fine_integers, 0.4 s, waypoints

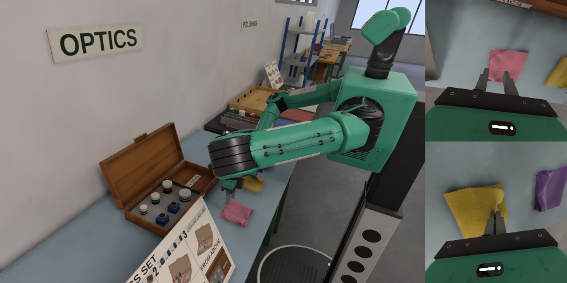R 421 -46 33, 1 -37 -93, 3 -93 37, 2. L 431 254 106, 0 -1 -100, 1 -100 1, 33. Base. Camera 155 1039 829, 38 -79 -48, -88 -46 6
42065,-4611,3330,27596,393,29,244,43147,25406,10631,31334,154,-47,3279,0,0,0

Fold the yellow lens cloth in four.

42034,-4704,2810,27583,522,38,0,43157,25417,10624,31335,154,-57,3279,-6,-5,-2
